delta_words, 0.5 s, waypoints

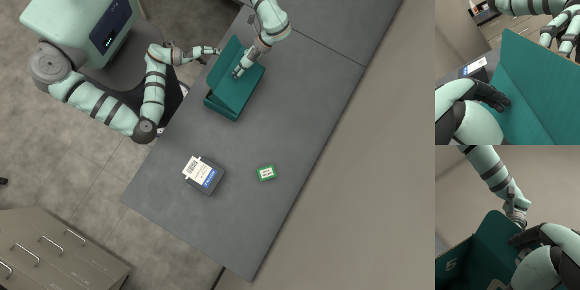R -23 915 480, 77 64 0, 64 -77 0, 81, tips 13 -11 103, 18 89 104, 1 95 103. L 76 917 452, -30 94 16, 47 0 88, 66, tips 12 0 105, 17 -79 105, 3 -80 105. Base. Camera 1888, 0 99 16, 100 0 0

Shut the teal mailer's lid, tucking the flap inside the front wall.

R left 21 down 39 away 12 tipleft 2t500500500i500500500m502495502 L down 1 tipaway 0 open 3t500502500i500499500m500500500 B500500500
